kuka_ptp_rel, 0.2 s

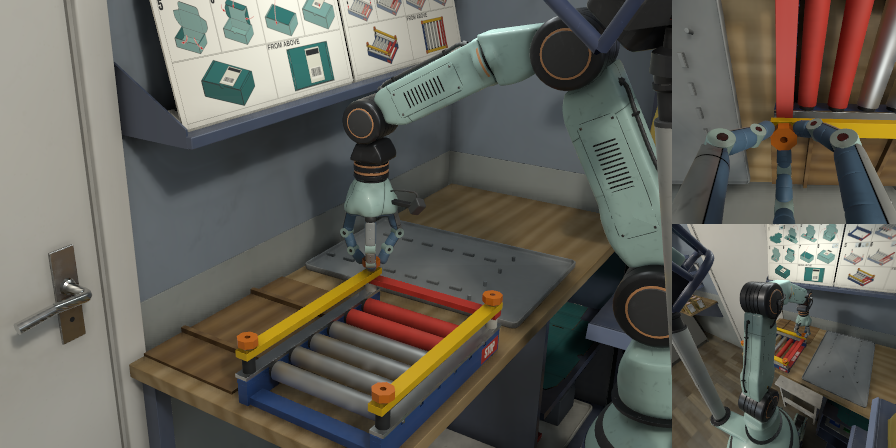R joints 6 8 100 1 61 -57, 437 -46 963, -1 0 -100, 63 78 -1, 26, tips 0 -21 146, 18 10 146, -18 10 146. Torso joints 166. Base. Camera -49 1118 1527, 40 -84 -37, -90 -43 -1

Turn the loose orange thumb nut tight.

PTP_REL {A1 0.06, A2 -0.03, A3 -0.07, A4 0.14, A5 0.13, A6 25.21}
GRIP(10.6)
